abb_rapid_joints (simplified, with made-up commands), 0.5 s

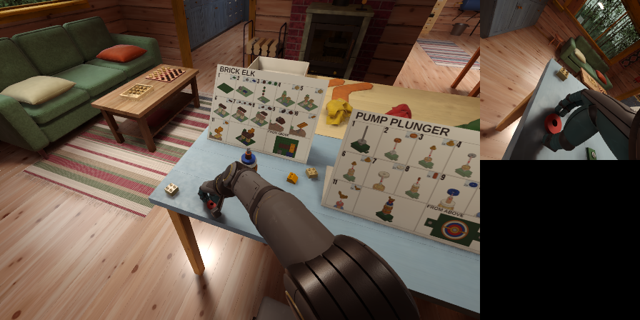R joints -81 22 -35 104 53 31 -60, 332 412 792, 1 0 -100, 32 95 0, 43, tips 13 12 105, 20 67 105, 5 67 105. Torso joints 365. Base. Head 22 44. Camera 15 190 1341, 67 27 -69, 37 -93 0
MoveAbsJ [-81.1,22.4,-35.3,104.4,53.1,30.5,-60.2], v10, fine, tool0;
g_MoveTo 42.7;
Set_thumb [12.8,11.9,104.5];
Set_index [20.1,67.2,105.3];
Set_middle [5.3,67.2,105.5];
Set_torso [365.1];
Set_base [0.0,0.0,0.0];
Set_head [22.0,43.9];

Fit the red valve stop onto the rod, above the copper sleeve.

g_MoveTo 30.3;
Set_thumb [12.8,17.9,104.6];
Set_index [20.1,59.2,105.3];
Set_middle [5.3,59.6,105.4];
Set_base [-0.1,-0.1,0.0];
Set_head [22.0,44.0];
